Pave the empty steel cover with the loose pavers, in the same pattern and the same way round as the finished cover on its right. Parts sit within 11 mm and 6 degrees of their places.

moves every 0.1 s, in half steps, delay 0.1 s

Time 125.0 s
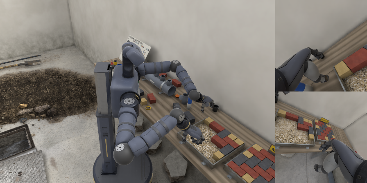C534 R576715448500600500600500498054t515512624i524581626m506581625r490540566l478539559e487689405 L630738558521597511415523453068t515495625i524412626m507412626r490460566l478461559e572681619

L466432582497510508500e462460600
L464438586497512508500e451464600
L461456591497512508500e443478603
L458476599497512508500e432494608
L457490603497512510500e425508604
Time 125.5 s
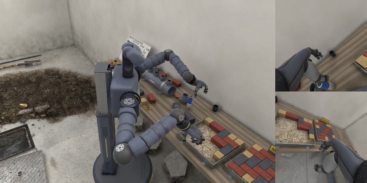C534 R576715448500600500600500498054t515512624i524581626m506581625r490540566l478539559e487689405 L620722581515599506409517462069t515495625i524412626m507412626r490460566l478461559e558674648

L457498605497512510500e413510601
L457500605497514510500
L457500605499514510500
L457500603499512508500
L457500603499512508500
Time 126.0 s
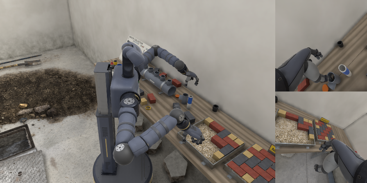C534 R576715448500600500600500498054t515512624i524581626m506581625r490540566l478539559e487689405 L608722610508600502404508473069t515495625i524412626m507412626r490460566l478461559e532679672

L457500605497512510500
L457500605497514510500
L457500603499514510500
L455500603501512510500
L457500603501512510500
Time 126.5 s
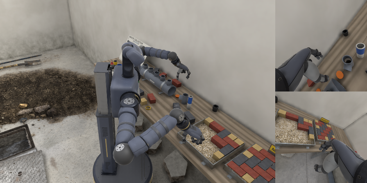C534 R576715448500600500600500498054t515512624i524581626m506581625r490540566l478539559e487689405 L595722638500600500401500485069t515495625i524412626m507412626r490460566l478461559e504687682

L457500603499514508500
L457500605499514508500
L455500605501514510500
L457500603501514510500e456520496
L457502601501514510500e464518497
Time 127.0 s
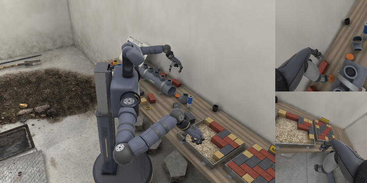C534 R576715448500600500600500498054t515512624i524581626m506581625r490540566l478539559e487689405 L583722666491600499400491497069t515495625i524412626m507412626r490460566l478461559e487692683

L457500603501512508500e474516496
L457500603503512508500
L455504603503514510500
L457508601503514510500
L460526595501512508500
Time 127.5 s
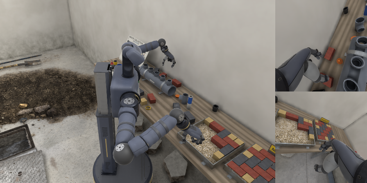C534 R576715448500600500600500498054t515512624i524581626m506581625r490540566l478539559e487689405 L571722694483599501402483509069t515495625i524412626m507412626r490460566l478461559e482694682

L463546590503512508500
L464562586503512508500
L466566582503512507500
L466568582503510507500
L466566580503510507500
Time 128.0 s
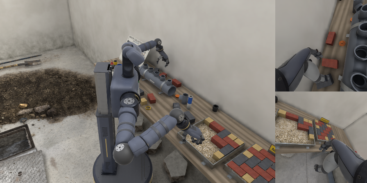C534 R576715448500600500600500498054t515512624i524581626m506581625r490540566l478539559e487689405 L561737718476597504405476519069t515495625i524412626m507412626r490460566l478461559e484693682

L467562574503510507500
L473556565503508505500
L479548548501506504500
L488536531502504502500
L494520515
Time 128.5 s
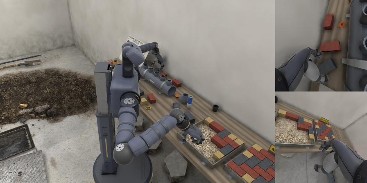C534 R576715448500600500600500498054t515512624i524581626m506581625r490540566l478539559e487689405 L553752735472596507408471526069t515495625i524412626m507412626r490460566l478461559e494691683

hold
hold
hold
hold
hold
hold
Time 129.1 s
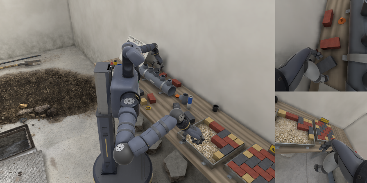C534 R576715448500600500600500498054t515512624i524581626m506581625r490540566l478539559e487689405 L553753736472596508408471526069t515495625i524412626m507412626r490460566l478461559e494691683

L500500498
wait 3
L500502500
L500506500500502500500
L502510500
L502512500
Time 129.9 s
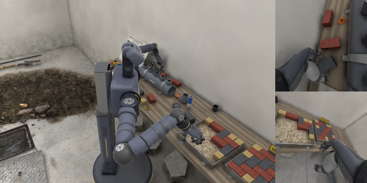C534 R576715448500600500600500498054t515512624i524581626m506581625r490540566l478539559e487689405 L553754736472596508408471527069t515495625i524412626m507412626r490460566l478461559e495691683

L500512500
L500512500
L500510500500502500500
L500510500
L500512500
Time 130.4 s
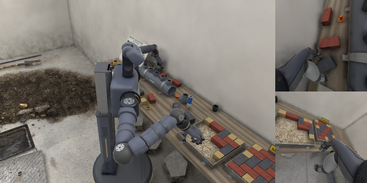C534 R576715448500600500600500498054t515512624i524581626m506581625r490540566l478539559e487689405 L553757736472596508408471528069t515495625i524412626m507412626r490460566l478461559e496691683

L500512500
L500510500
L500510500
L500512500
L500512500
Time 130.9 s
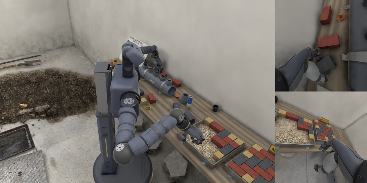C534 R576715448500600500600500498054t515512624i524581626m506581625r490540566l478539559e487689405 L553761736472596508408471528069t515495625i524412626m507412626r490460566l478461559e497691683

L498512500
L500510500
L500510500
L500510500
L500512500
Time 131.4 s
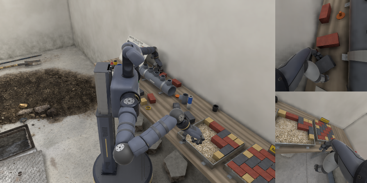C534 R576715448500600500600500498054t515512624i524581626m506581625r490540566l478539559e487689405 L553764736472596508408471528069t515495625i524412626m507412626r490460566l478461559e498692683

L500510500
L500506500
hold
Li499499500
Lt500497500i499503500m500504500
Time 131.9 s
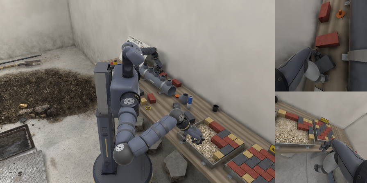C534 R576715448500600500600500498054t515512624i524581626m506581625r490540566l478539559e487689405 L553765736472596508408471528068t515495625i524412626m507412626r490460566l478461559e498692683

Lt500489500i500511500m500512500
Lm500512500
L500502500t500490500i500511500m500512500
Lt500491500i500502500m500501500
Lt500493499i499504499m500504498
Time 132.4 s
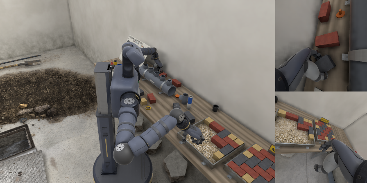C534 R576715448500600500600500498054t515512624i524581626m506581625r490540566l478539559e487689405 L553766736472596509408471528049t515486625i524422626m507422626r490460566l478461559e498692683

Lt502476495i499512498m499512496r500499498l501500498
Lt504461488i498521495m499521493r500500497
Lt504458485i498523494m499522492r500500497l501499497
Lt504457484i498526493m499525491r500500497
Lr500500497l500500498
Lr500500497l500500498
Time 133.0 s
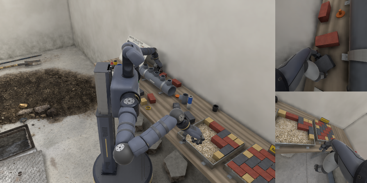C534 R576715448500600500600500498054t515512624i524581626m506581625r490540566l478539559e487689405 L553766736472596508408471528044t515483624i524424625m506424625r490460562l479460556e498692683

Lr500500497l500500498
hold
Li497525494m499524492r500499498l500499498
L500496498
L501478494t504458485r500499498l500499498
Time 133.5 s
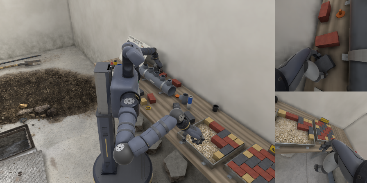C534 R576715448500600500600500498054t515512624i524581626m506581625r490540566l478539559e487689405 L553765736472596508408471528044t515483624i524424626m506424625r490459558l478459552e498692683

L506454487500502500500
L509428477500504500500t504460487i498524494r499499499
L513412465t504461487m499523492
L524418443500504500500t504462488i498523494r499498499e464510499
Re500500500 L534434420500508500500t504463488i497522494m500522492e472514496
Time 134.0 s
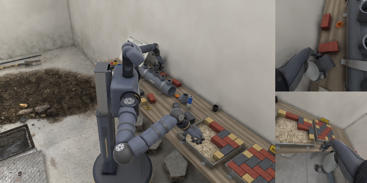C534 R576715448500600500600500498054t515512624i524581626m506581625r490540566l478539559e487689405 L557748728473596509409471530044t515483624i524424626m506424626r490458556l478458551e489692683

L539448409500510500500t504464489
L542454403500510500500
L538460400500508500500
L538458400498508500500
L538458400498510500500
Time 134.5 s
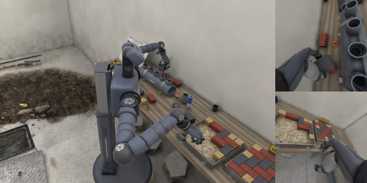C534 R576715448500600500600500498054t515512624i524581626m506581625r490540566l478539559e487689405 L567736702473596512412471538044t515483624i523424626m507424626r490457556l478458551e486693683

L540458401498510500500
L538458400498510500500
L538458400500508500500
L538460400500508498500
L538464400498510498500
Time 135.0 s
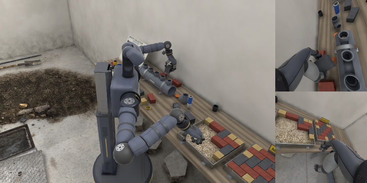C534 R576715448500600500600500498054t515512624i524581626m506581625r490540566l478539559e487689405 L578726675475596514416471545044t515483624i523424626m507424626r490457556l478458551e494690683

L539474398498510500500
L539486394500510500500
L539492392500510500500
L537496394498510500500e556476488
L535498394498510498500e559474486
